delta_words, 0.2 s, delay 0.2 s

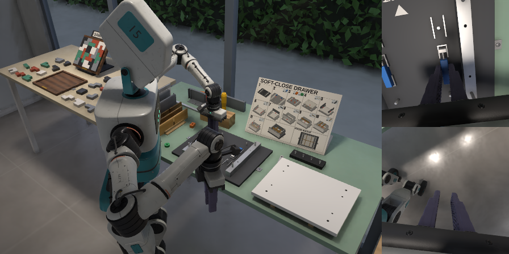R 35 814 757, 0 100 0, 26 0 -96, 25. L 77 983 1377, 0 100 0, -76 -1 64, 15. Base. Camera 1027, -2 56 83, 100 4 0

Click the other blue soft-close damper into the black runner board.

R right 0 L left 1 down 7 near 1 ccw 1 close 15 B500500500
